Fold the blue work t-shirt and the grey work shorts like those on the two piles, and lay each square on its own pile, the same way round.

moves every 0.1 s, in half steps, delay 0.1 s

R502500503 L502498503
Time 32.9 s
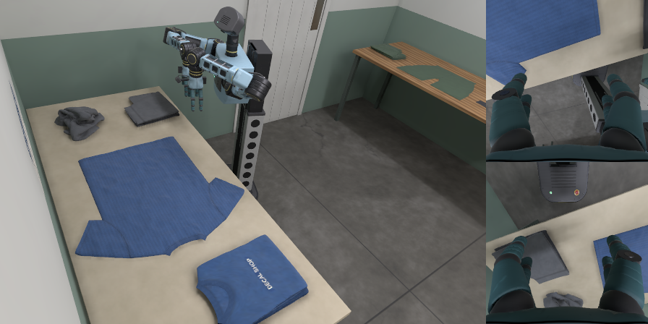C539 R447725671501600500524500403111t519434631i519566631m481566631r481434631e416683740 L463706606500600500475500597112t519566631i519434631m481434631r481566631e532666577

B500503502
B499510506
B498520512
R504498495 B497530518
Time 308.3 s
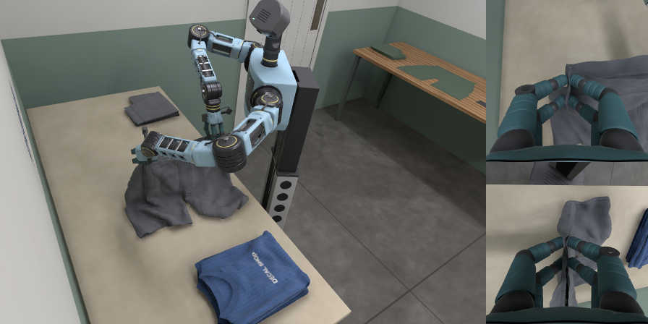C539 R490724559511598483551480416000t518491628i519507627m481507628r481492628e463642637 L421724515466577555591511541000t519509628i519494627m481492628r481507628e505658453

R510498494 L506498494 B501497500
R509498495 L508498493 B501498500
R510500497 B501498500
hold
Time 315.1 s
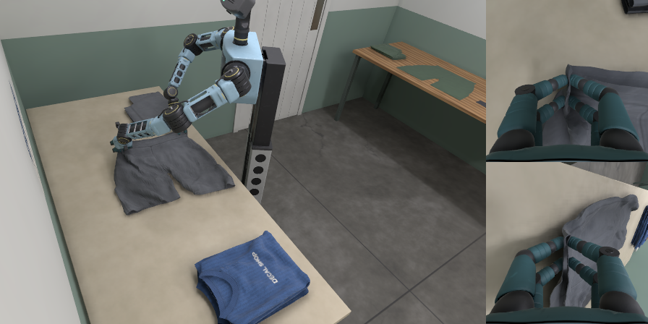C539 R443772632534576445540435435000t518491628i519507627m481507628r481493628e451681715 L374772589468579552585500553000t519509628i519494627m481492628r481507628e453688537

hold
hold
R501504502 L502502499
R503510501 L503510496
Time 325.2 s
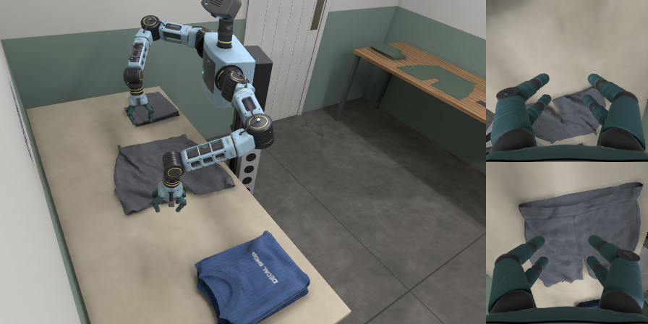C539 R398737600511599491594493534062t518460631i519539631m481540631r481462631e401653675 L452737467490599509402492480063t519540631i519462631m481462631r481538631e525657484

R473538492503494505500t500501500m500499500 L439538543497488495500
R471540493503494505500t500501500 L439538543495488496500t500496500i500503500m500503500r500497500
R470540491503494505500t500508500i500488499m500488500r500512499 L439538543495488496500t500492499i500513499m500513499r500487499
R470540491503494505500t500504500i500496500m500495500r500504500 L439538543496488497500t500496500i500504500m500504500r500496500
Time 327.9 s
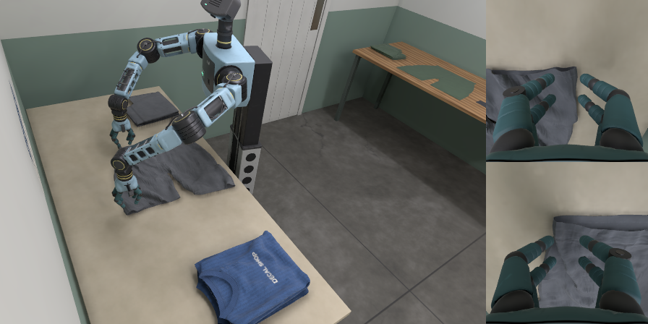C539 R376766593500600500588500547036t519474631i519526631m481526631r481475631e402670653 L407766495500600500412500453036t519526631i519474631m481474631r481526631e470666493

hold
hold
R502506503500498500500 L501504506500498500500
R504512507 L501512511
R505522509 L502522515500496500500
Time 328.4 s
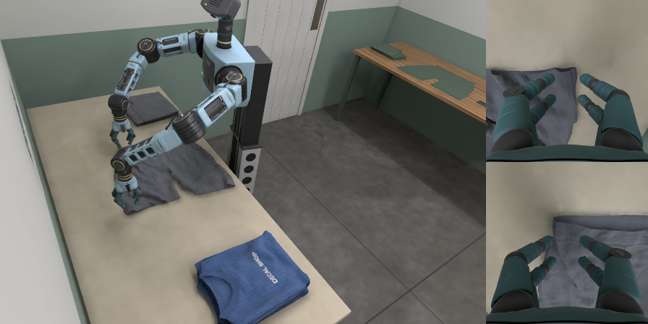C539 R376767593500600500588500548036t519474631i519526631m481526631r481475631e402671653 L407767495500600500412500452036t519526631i519474631m481474631r481526631e469666494

R506530510500498500500 L501528518500494500500
R506534510500496500500 L502532520500492500500
R506534510e508518489 L501532518500492500500
R505532509500496500500 L502532515498492501500
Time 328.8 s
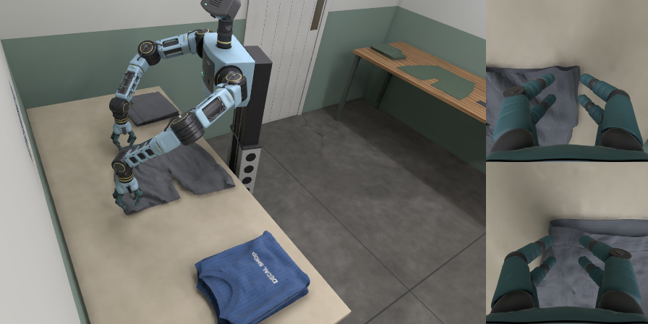C539 R377772595500600500587500549036t519474631i519526631m481526631r481475631e403673653 L407771497500600500414501450036t519526631i519474631m481474631r481526631e468669495

R504530507 L501530511
R503530505 L503530505500496500500
R502528503 L502528503
R504526503 L502526503
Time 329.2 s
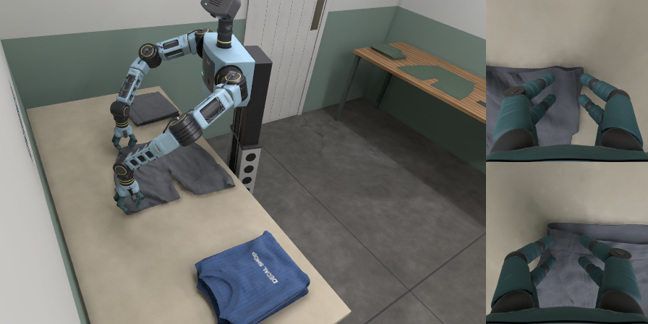C539 R377777595501600500587499550036t519474631i519526631m481526631r481475631e405677651 L407777499501600500415501447036t519526631i519474631m481474631r481526631e466673498

R502524503 L502524503
R502520503 L501520502
R502516503 L503514501
L503508501
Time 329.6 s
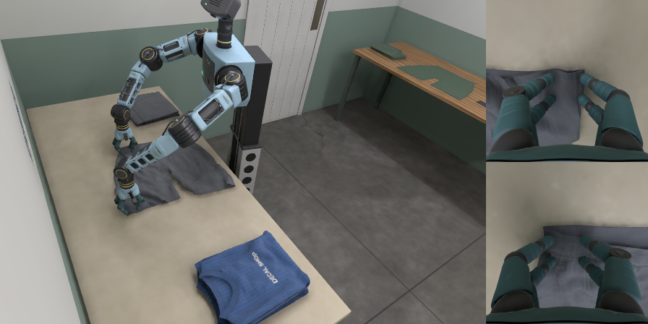C539 R377781596500600500587500550036t519474631i519526631m481526631r481475631e406679650 L407781499500600500415501447036t519526631i519474631m481474631r481526631e465676500

Rr500499500
L501504502
Rt500501499 Li500499500m500499500
hold
Li500498500
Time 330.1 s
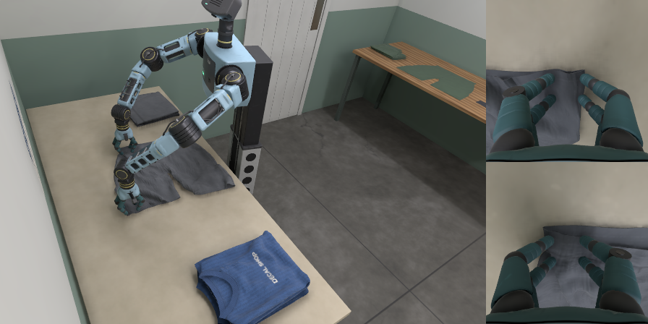C539 R377781596500600500587500550035t519474630i519526631m481526631r481474631e406680649 L407781499501600500415501447036t519526631i519475631m481474631r481526631e465676500

R504506503t500504500i500493499m500493499r500507499 Lt500496499i500506499m500507499r500493499
R506506503500498500500t500514496i500477492m500478493r500522493 L505504504t500487496i500519494m500519494r500480494
R507506505t500525490i500462482m500463482r500537482 L507502505t500477492i500534486m500534485r500466485
R507506505t500530485i500458473m500458473r500542473 L507502505t500470485i500542474m500542473r500458473
R507500505t500522489i500470480m500470480r500530480 L507498505t500477489i500531480m500532479r500469479
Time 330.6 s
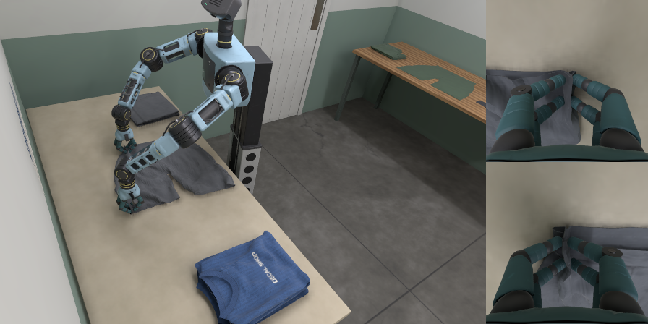C539 R378782596500600500586500551001t519489626i519506625m481508626r481492626e406680650 L408782499501600500415501447001t519511626i519494625m481491626r481508626e465676500

R508498507t500516494i500478488m500476487r500524487 L510498506t500484493i500522488m500525486r500476486
R508500507i500478487r500524486 Lt500487495i500518491m500522489r500479489
R507500508i500478488r500524487 L507498505t500487495i500518491m500521489r500480490
R506502506t500522488i500470479m500469478r500532478 Lt500479489i500528481m500531479r500469479
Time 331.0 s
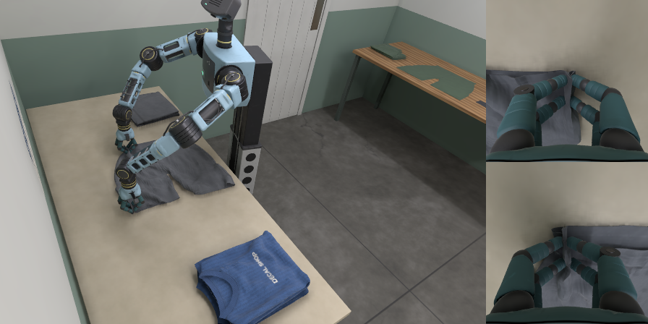C539 R379781596500600500586500551001t519489627i519507626m481508627r481492627e406679651 L409781500500600500415500447001t519511628i519494626m481492627r481509627e466675499

R506502506i500471480m500469479r500531479 L505500504r500469479
Rt500521489i500472481m500470480r500530480 L505500504t500480490i500527482m500529480r500471481
Rt500520490i500474482m500472481r500529481 Lt500481491i500525484m500528482r500472483
R505502504t500518491i500475484m500473483r500527483 Lt500482491i500524485m500527483r500473484
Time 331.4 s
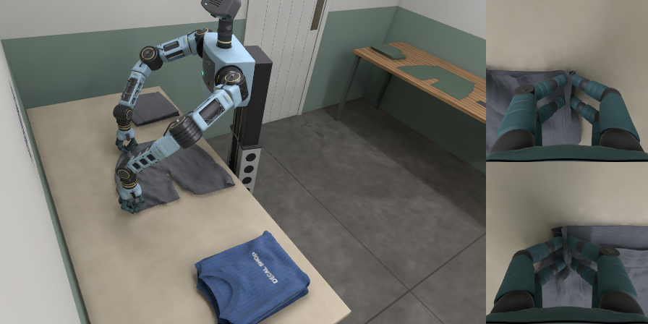C539 R379781597500600500586500551001t519489628i519506627m481508627r481492627e405679651 L409781500500600500415500447001t519511628i519494627m481492628r481509627e466675499

Rt500518492i500476485m500474484r500526484 Lt500483492i500523486m500525485r500475485
Rt500523486i500469476m500467475r500533475 Lt500477486i500532476m500534474r500466475
Rt500525485i500467474m500465473r500535473 L504500503t500475485i500534474m500536472r500464472
R505502504i500466473m500465472r500536472 Lt500475484i500534473m500537471
Rt500525485 Lr500464471
L504500503t500474484
hold
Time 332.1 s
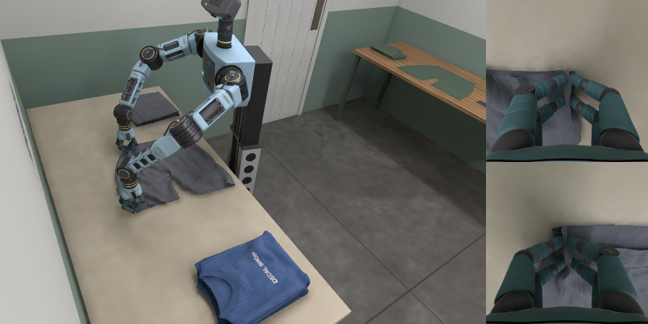C539 R379781597500600500586500551000t519490628i519506627m481508628r481492627e405679652 L409781500500600500415500447001t519510628i519494627m481492628r481508628e466675498

hold
L502500503
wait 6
R504498503 L504494503
R504492503 L503486501
R502482503 L503476501
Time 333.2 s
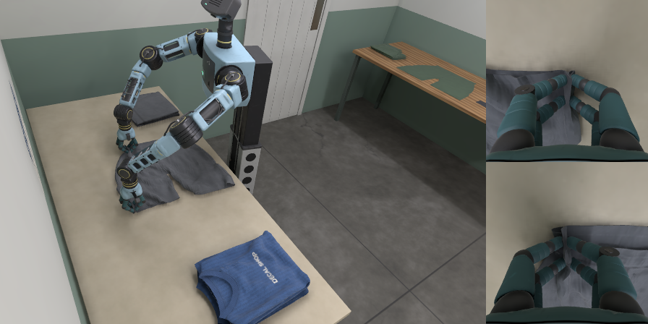C539 R380781597500600500586500551000t519490628i519506627m481508628r481492627e405679652 L410781500500600500415500447001t519510628i519494627m481492628r481508628e466675498

R502474503 L502466499
R502468503 L503462501
R501466502 L503458501
R501466502e491476505 L504458500
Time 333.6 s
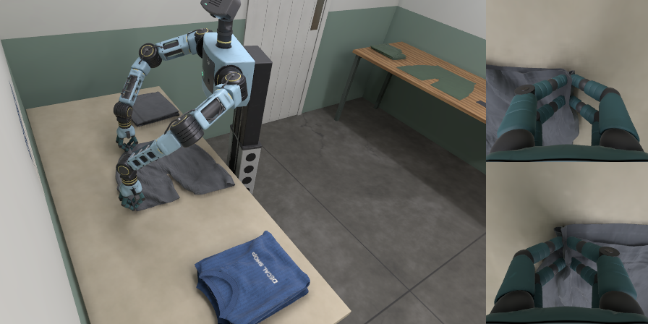C539 R380777597500600500586500551000t519490628i519506627m481508628r481492628e404676654 L410775500500600500415500447000t519510628i519494627m481492628r481508628e468670495

R501466502 L502458499
R499470503 L502464499
R499476503 L502472499
L503482501
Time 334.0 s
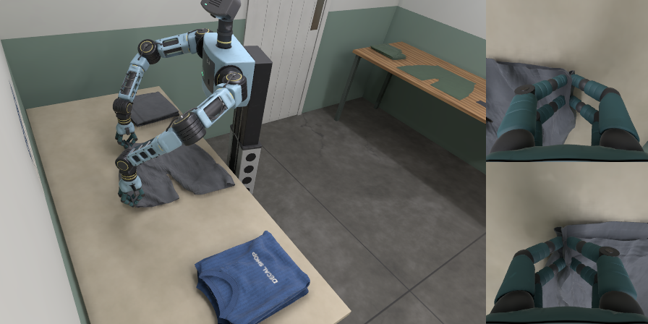C539 R379772597500600500586500551000t519490628i519506627m481508628r481492628e403672655 L410770500500600500415500447000t519510628i519494627m481492628r481508628e470667493

hold
hold
hold
R504494503 L504492503
R506488503 L506482503
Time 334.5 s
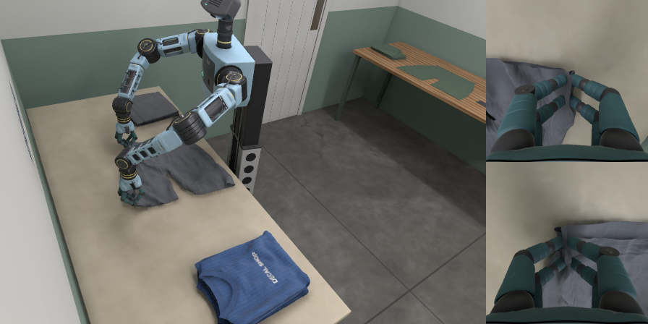C539 R379771597500600500586500551000t519490628i519506627m481508628r481492628e402672655 L410768500500600500415501447000t519510628i519494627m481492628r481508628e470666493

R507480505 L512470505
R511472508 L515462506
R512470509 L517456506e516468487
R517470509 L520456507
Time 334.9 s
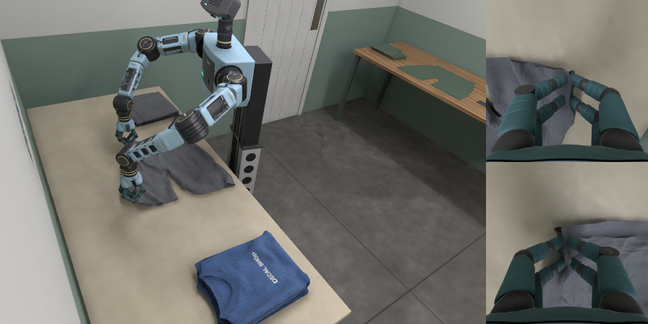C539 R380768598500600500586500551000t519490628i519506627m481508628r481492628e402670657 L411764500500600500415500447000t519510628i519494627m481492628r481508628e472664491

R516472507 L523456508
R517474509 L524458510498500501500
R517474509497502504500 L526460511497502504500
R517476511496504505500 L528460514497504506500e538486481
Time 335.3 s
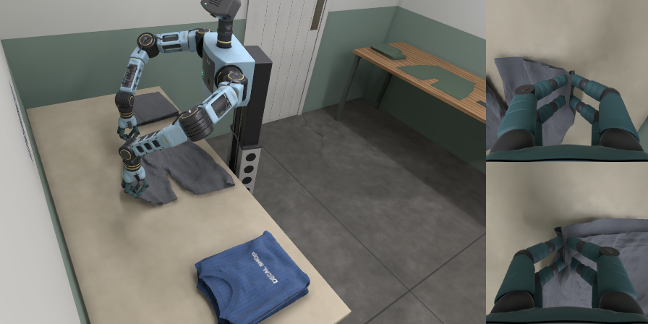C539 R383763599500600500586500551000t519490628i519506627m481508628r481492628e401666660 L415757501499600499415499447000t519510628i519494627m481492628r481508628e477658488

R518478513495506507500 L531462515495506507500e548496480
R521478513493506508500 L534462516495508507500e545496482
R524478514493506508500 L537464516493508508500
R526480513493506508500 L537466518493510508500
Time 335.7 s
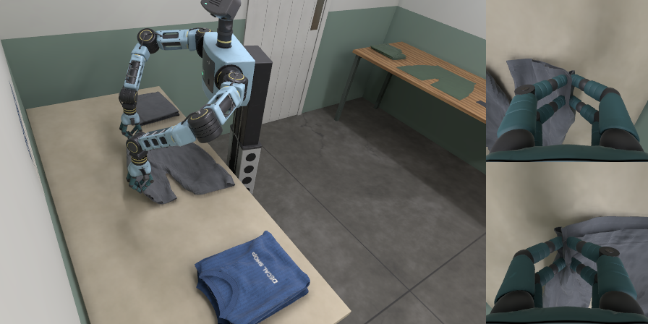C539 R386760600495600497588506548000t518490628i519506627m481508628r481492628e401662665 L420751503495600497413494450000t519510628i519494627m481492628r481508628e486656485

R524482514493504508500 L540468519493508508500
R527484515493504508500e500482521 L538468520495508507500
R524486514495504507500 L536474519495508507500
R519488510496504505500 L528480514497506506500
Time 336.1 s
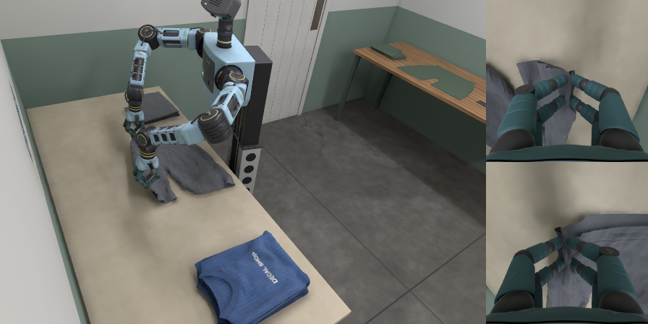C539 R389758602490599494588511545000t518490628i519506627m481508628r481492628e401660668 L425746506490599494412489454000t519510628i519494627m481492628r481508628e492655483

R513494507 L519488510497504504500
hold
L505496504
hold
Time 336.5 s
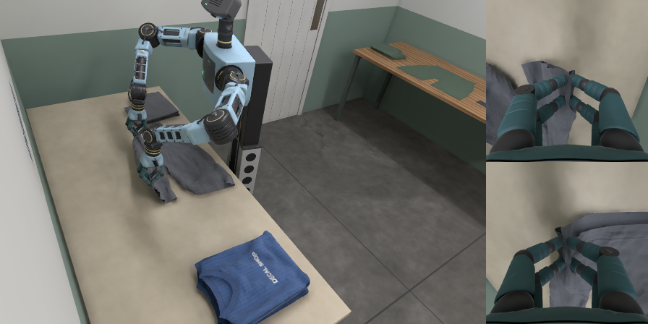C539 R391757603489599492589513544000t518490628i519506627m481508628r481492628e401659670 L428744507488599493411486456000t519510628i519494627m481492628r481508628e496655482

R502498503
hold
hold
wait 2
B497499502
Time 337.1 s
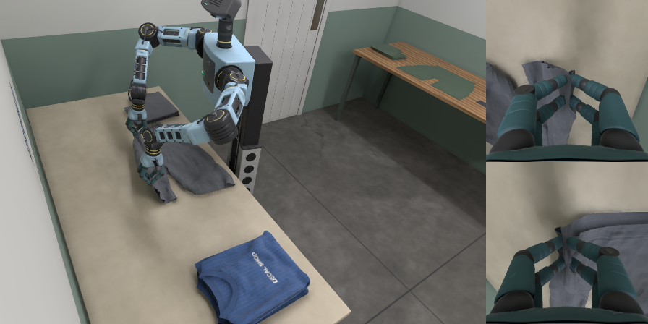C539 R391756603489599492589513544000t518490628i519506627m481508628r481492628e401659670 L428744507488599493411486456000t519510628i519494627m481492628r481508628e496655482

B489494507
B477488515
R507496508499500503500 B465482522
B455477528
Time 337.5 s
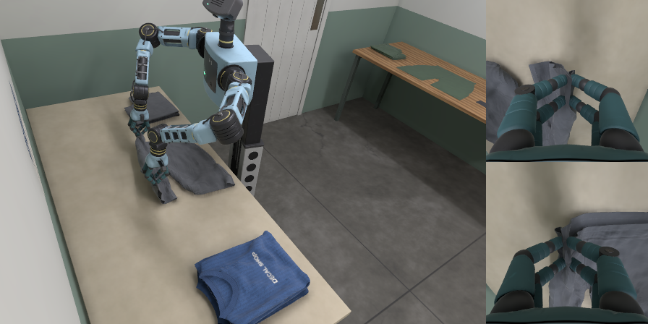C539 R397757605490599492587513548000t518490628i519506627m481508628r481492628e405658674 L438745511489599493413487453000t519510628i519494627m481492628r481508628e509655489

B448473532
R502498503 B445471535
B444470536
B446471535
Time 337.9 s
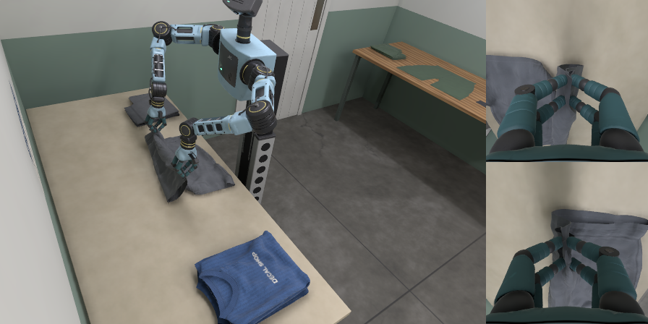C539 R415756613489599491582514555000t519490628i519506627m481508628r481492628e414658680 L464744523489599491417486445000t519510628i519494627m481492628r481508628e531655503

B451474532
B459478527
R500500500 B468483521
B479489513
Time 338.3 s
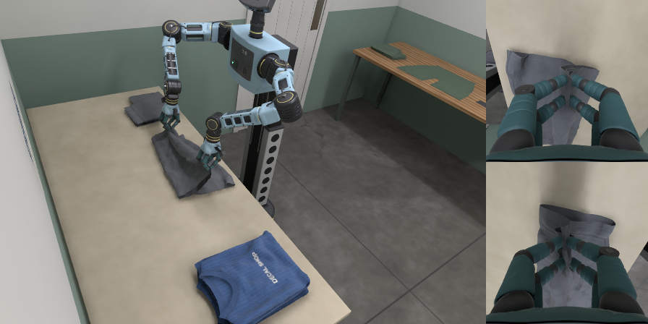C539 R430756622490599490577514562000t519490628i519506627m481508628r481492628e424659688 L487744536490599490423486438000t519510628i519494627m481492628r481508628e556655524

hold
hold
hold
hold
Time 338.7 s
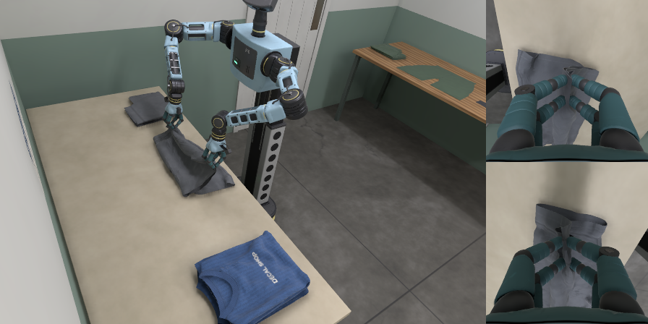C539 R432757623490599490576514563000t519490628i519506627m481508628r481492628e426659691 L490744539490599490424486437000t518510628i519494627m481492628r481508628e562655530

hold
hold
hold
hold
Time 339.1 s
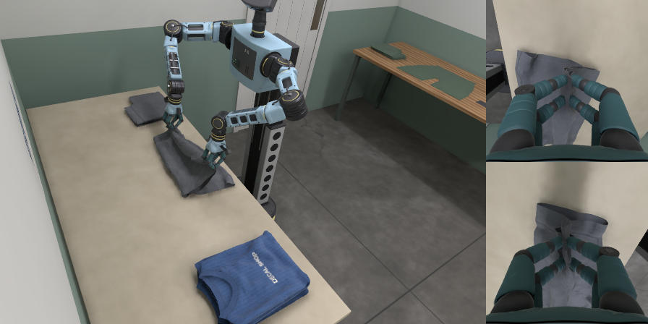C539 R432756623490599490576514563000t519490628i519506627m481508628r481492628e426658691 L490744539490599490424486437000t518510628i519494627m481492628r481508628e563655529

hold
hold
hold
hold
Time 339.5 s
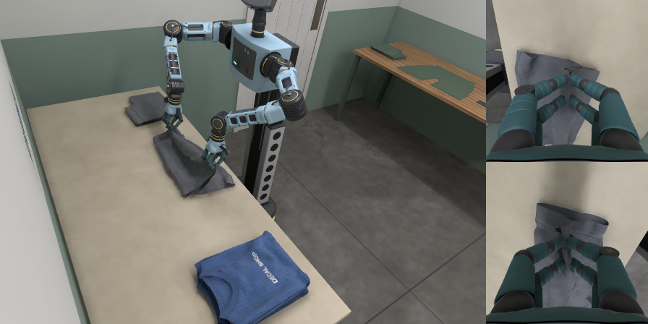C539 R432757623490599490576514563000t519490628i519506627m481508628r481492628e426659691 L490744538490599490423486437000t518510628i519494627m481492628r481508628e562655530

hold
hold
hold
R505502504498502501500 L506504506498502501500
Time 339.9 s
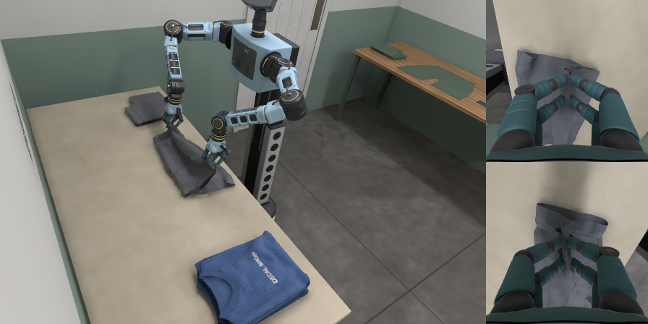C539 R432757623490599490576514563000t519490628i519506627m481508628r481492628e426659691 L490744539490599490424486437000t518510628i519494627m481492628r481508628e562655530

R510504506496504505500 L513508511499504503500
R516508512493506508500 L523516517498506505500
R519512514492510511500 L532522521499510507500e535520506
R522514515492512514500 L536526524498512508500
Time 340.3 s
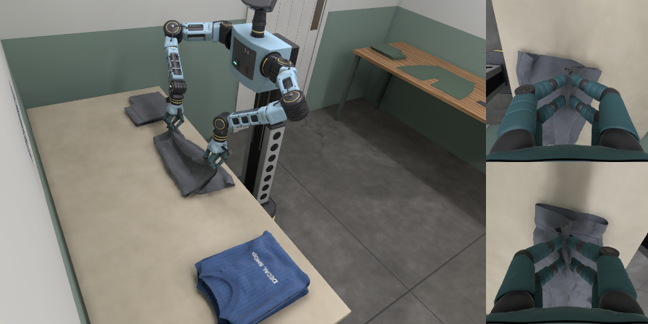C539 R433758624487598488577517561000t519490628i519506627m481508628r481492628e426659691 L492746540488599490422485439000t518510628i519494627m481492628r481508628e564655530

R522514515492512514500 L535528522498512508500
R521516513492512514500 L532530521496512509500
R519516514491512512500 L532530521498512508500
R518516513489512513500r500536471 L530530522498512508500
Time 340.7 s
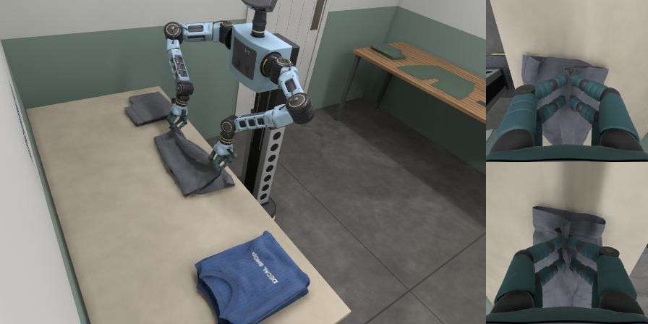C539 R437760626478596485580527554000t519490628i519506627m481508628r481492628e426662692 L498752544482598489419479445000t519510628i519494627m481492628r481508628e571659531

R517516514489512513500 L530532520498512508500r500463471e532516508
R517518511491508512500 L530532520498508508500e523518508
R516518512491506512500 L529534518498506508500
R517518509492502511500e506534510 L526532518496504509500i500534473
